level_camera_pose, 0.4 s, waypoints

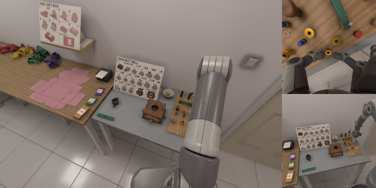R 419 867 583, 0 100 0, 86 0 50, 22, tips 0 -24 158, 30 124 157, 0 22 160, -30 122 160. Base. Camera 900, 0 74 67, 100 0 0
R605717396500600500586500550022t500500500i500500500m500500500r500500500 B500500500

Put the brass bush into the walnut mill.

R605718396500600500586500551021t500503500m500498500r500504496
